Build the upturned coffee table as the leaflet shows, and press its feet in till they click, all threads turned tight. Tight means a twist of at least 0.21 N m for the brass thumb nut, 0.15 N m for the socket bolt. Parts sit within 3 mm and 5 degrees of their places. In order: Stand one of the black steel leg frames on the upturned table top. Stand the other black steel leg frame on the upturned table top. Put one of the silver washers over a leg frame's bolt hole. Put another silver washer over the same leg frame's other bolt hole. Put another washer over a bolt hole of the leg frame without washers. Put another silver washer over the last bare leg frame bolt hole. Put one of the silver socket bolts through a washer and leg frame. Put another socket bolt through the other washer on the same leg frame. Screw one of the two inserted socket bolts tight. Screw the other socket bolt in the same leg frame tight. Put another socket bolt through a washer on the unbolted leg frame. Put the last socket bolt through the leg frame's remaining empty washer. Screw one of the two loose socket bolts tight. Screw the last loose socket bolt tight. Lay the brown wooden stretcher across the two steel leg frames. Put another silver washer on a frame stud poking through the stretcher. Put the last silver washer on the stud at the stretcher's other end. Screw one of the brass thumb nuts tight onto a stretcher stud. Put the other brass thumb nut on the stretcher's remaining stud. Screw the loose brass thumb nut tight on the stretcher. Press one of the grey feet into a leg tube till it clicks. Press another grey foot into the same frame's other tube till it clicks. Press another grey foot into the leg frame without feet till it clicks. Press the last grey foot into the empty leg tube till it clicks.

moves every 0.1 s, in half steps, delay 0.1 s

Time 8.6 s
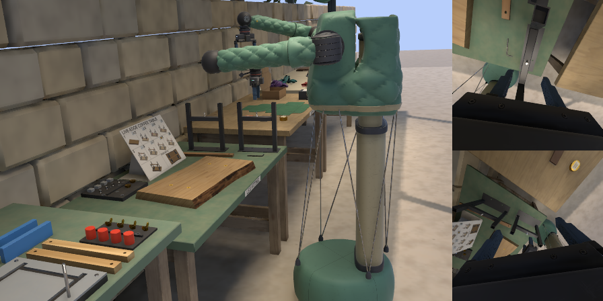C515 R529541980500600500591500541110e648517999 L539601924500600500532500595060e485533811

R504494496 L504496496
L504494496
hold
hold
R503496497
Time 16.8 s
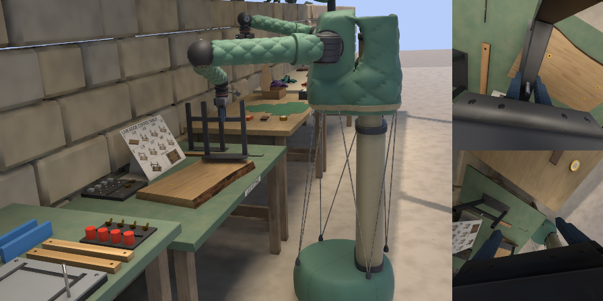C515 R530541980500600500591500541110e650517999 L490616852500600500476500403025e475518734

L496500490500534500500
L498502493500528500500
L501504496500520500500
Re483500500 L501498499500510500500e498506517
Le498502517
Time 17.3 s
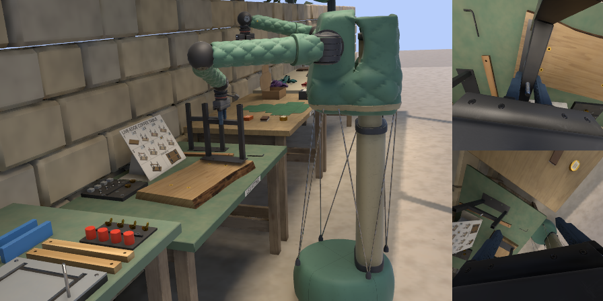C515 R530541980500600500591500541110e650517999 L489620851501600500451500413025e475520733

L501486499500500500500
L501486496500502503500
L501488496
hold
hold
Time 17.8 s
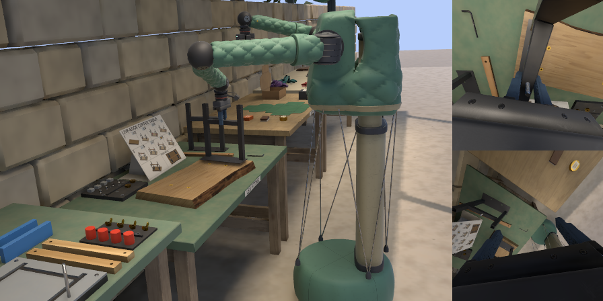C515 R530541980500600500591500541110e650517999 L489620851500600500451500413025e475520733

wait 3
L503488497500502500500
L501488496
L493490485
L482492469
L478494459e505496474
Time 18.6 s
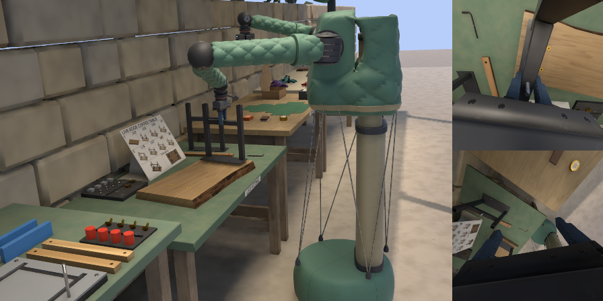C515 R530541980500600500591500541110e649517999 L488620850500600500450500414025e475520732

L481494462
L488494478
L497498492
L501496499
L501494499
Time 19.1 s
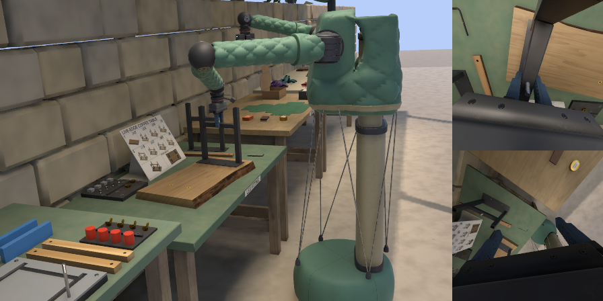C515 R530541980500600500591500541110e650517999 L484622843500600500450500413025e477520726

hold
L501490496
L503494497
L503496497
hold
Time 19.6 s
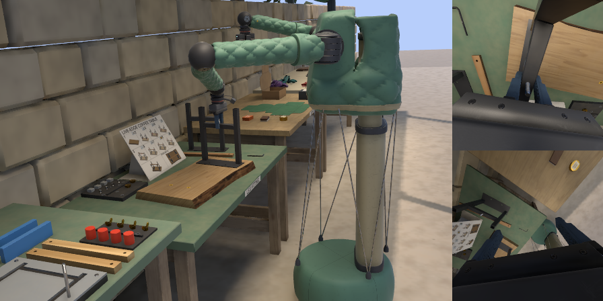C515 R530541980500600500591500541110e650517999 L484623844500600500450500413025e477520726

hold
L501506499500500500535
hold
hold
hold
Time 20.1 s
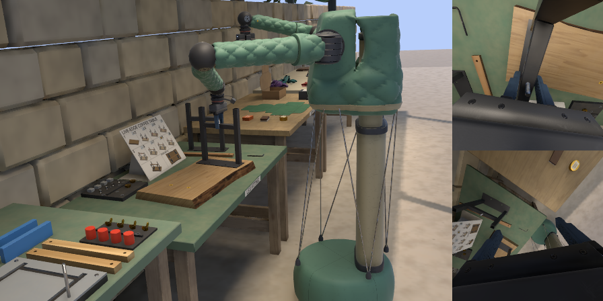C515 R530541980499600500591500541110e649517999 L484624844500600500450500413053e477521727

hold
hold
L504494496
L503474497
L501452496
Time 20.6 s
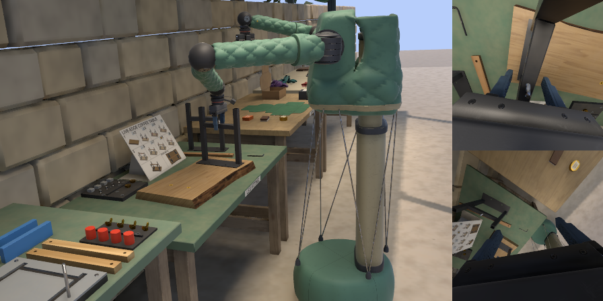C515 R530541980500600500591500541110e649517999 L484624844500600500450500413060e477521726

L500440497e501470496
L501438501e500468506
L499430516e498468517
L494422533e495466531
L487432557e491472555
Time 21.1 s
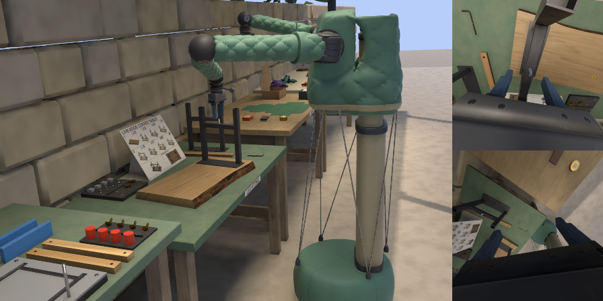C515 R530541980500600500591500541110e649517999 L483608846500600500450500413060e477513725

L482444582e488480582
L478464598500498500500e485496602
L474476605e487504609
L474492605501496499500e490516612
L475496604500494500500e494522613
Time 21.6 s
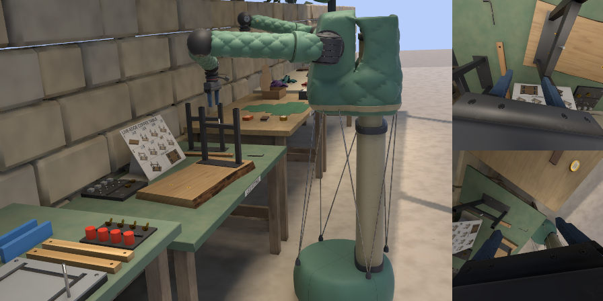C515 R530541980500600500591500541110e649517999 L477597870501600499451500413060e475507745

L472498604501492501500e500518616
L471498608501490501500
L470496604501486501500
L471496608501484501500e514524619
L473496607501486501500e520522621
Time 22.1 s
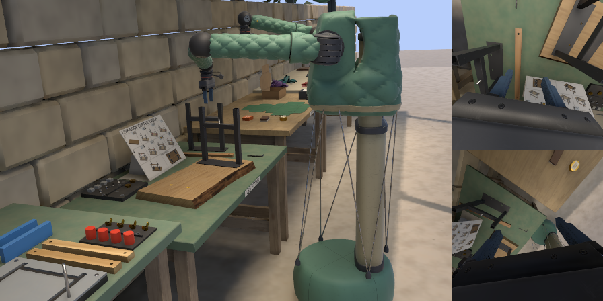C515 R530541980500600500591500541110e649517999 L468597902501600500461500408060e475512778

L477496608501488501500e525528624
L481500606501492501500e531536624
L482502608501494501500e540534629
L482502605e547538631
L484506604501498501500e555542636
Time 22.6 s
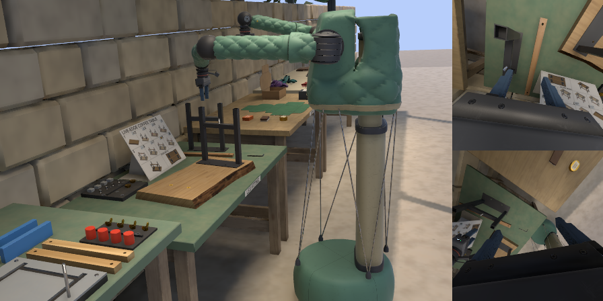C515 R530541980500600500591500541110e649517999 L463598928501600500468500405060e481515802

L489510584501498501500
L493512557
L495510523
L499502504
hold
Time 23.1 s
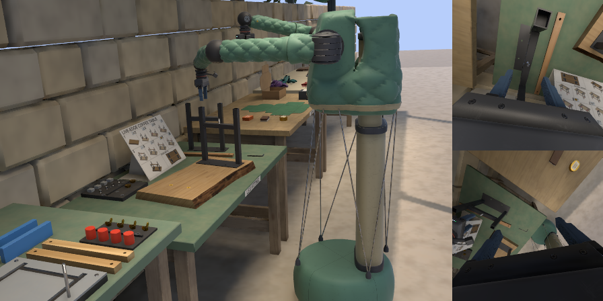C515 R530541980500600500591500541110e649517999 L460601945501600500468500405060e490522822

hold
L501522499
L501550501
L500576500e523558536
L499588499
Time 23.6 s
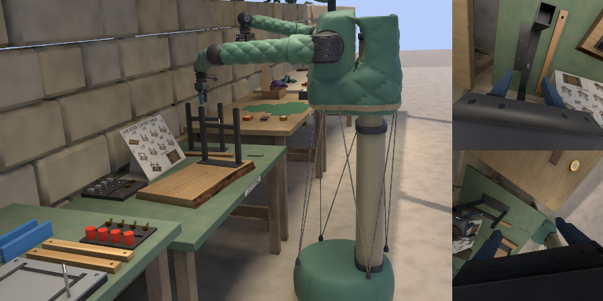C515 R530541980500600500591500541110e649517999 L460610945501600500468500405060e491527824

L499594499
L501590496
L501572496e530558538
L503552497
L503524497
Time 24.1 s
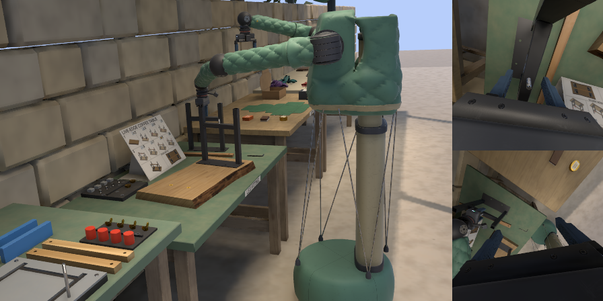C515 R530541980500600500591500541110e649517999 L459632946501600500469500405060e494540828

hold
hold
hold
L501498499500500500460
L501498499500500500460
L503496497501500501460
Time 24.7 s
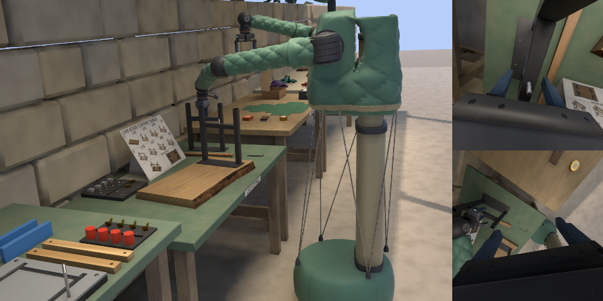C515 R530541980500600500591500541110e649517999 L459634946501600500468500405048e494541828

L501494496501500501463
L503494497
L503494497500500500500
hold
hold
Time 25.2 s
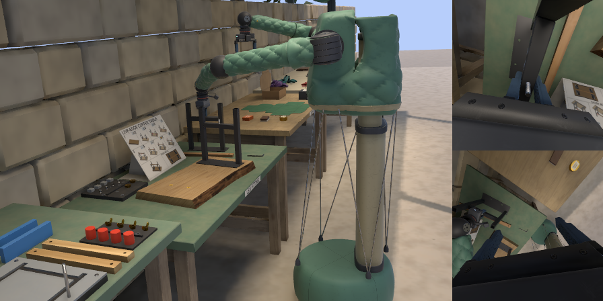C515 R530541980500600500591500541110e649517999 L459634945501600500468500405025e494541828

L503470497
L501444496
L498406490e497464506
L495374482
L489366468e484436482
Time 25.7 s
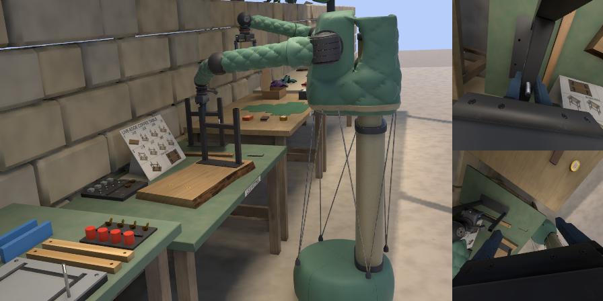C515 R530541980500600500591500541110e649517999 L459620944501600499468500405025e491532823

L482374455e482438475
L475388443501502501500e481450462
L469396434e479456455
L463410426e479462447
L460416417501500501500e479464438
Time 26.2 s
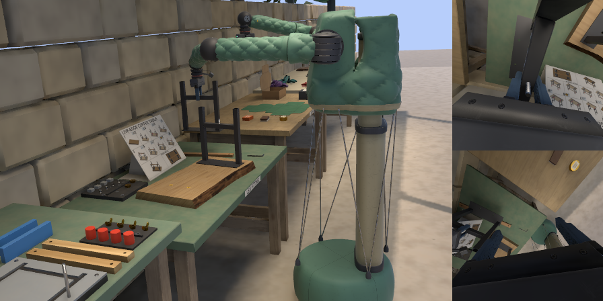C515 R530541980500600500591500541110e649516999 L452595929501600499467500406025e482516806

L457426409e479474435
L456428405501502501500e480478434
L454434401e483478434
L454442403501502501500e486486437
L450446402501502501500e489488434
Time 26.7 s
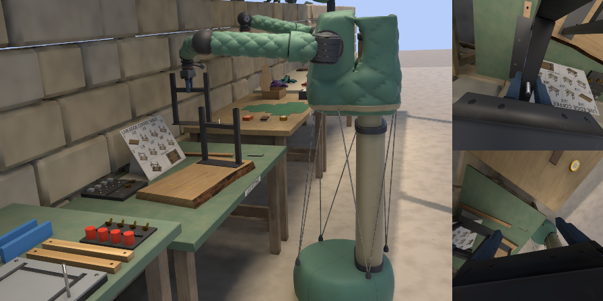C515 R530541980500600500591500541110e649517999 L441581905500600500465500406025e476507783

L447446402501502501500e490490438
L447448405501502499500e495488445
L444446405500504500500e496490449
L440446406501504501500e498492451
L441446408501504501500e499492455
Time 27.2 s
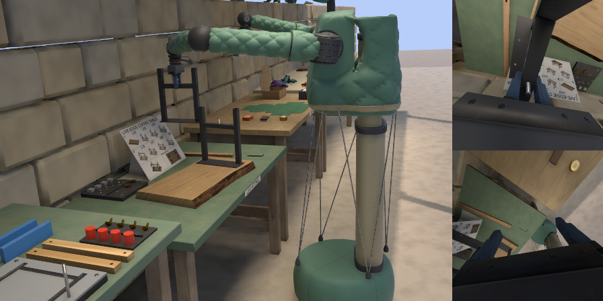C515 R530541980500600500591500541110e650517999 L426571880500600500461500408025e475502761

L444452405501506501500e499494458
L450460402501506501500e500498453
L458474396501506501500e502506443
L471488392501504499500e503512439
L482504389501504499500e504516435
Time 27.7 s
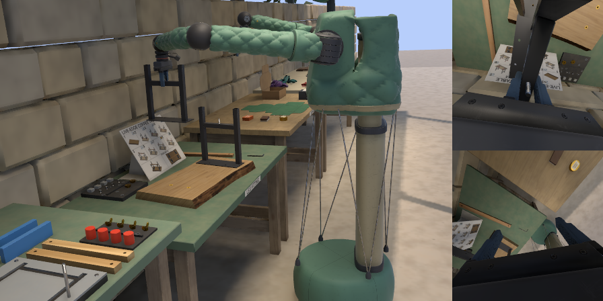C515 R530541980500600500591500541110e650517999 L413566854499600500456500410025e476501741

L491512386500504500500e506518433
L499520388e510518432
L503520392499502499500e511522436
L508526394500502497500e514526433
L509528392e517524433
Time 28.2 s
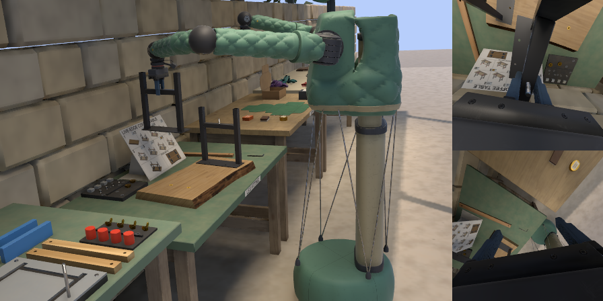C515 R530541980499600500591500541110e650517999 L413575824499600500453500412025e481505716

L510528394e518522437
L510530391499502499500e521526437
L512530395e524528437
L512534395e527526437
L515534395501500499500e527522443
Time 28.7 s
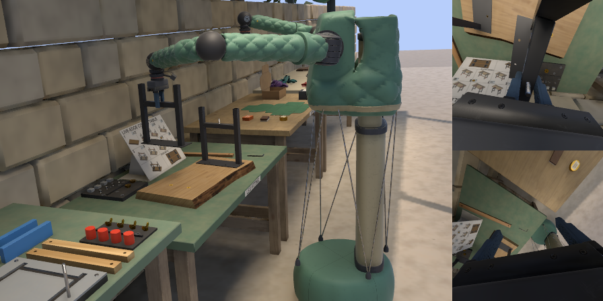C515 R530541980500600500591500541110e650517999 L415585799499600500452500413025e487509698

Re480496500 L515534395e529524444
L515534395e531524444
L515536395e533526446
L518540395500500497500e530524454
L516538399e532524455
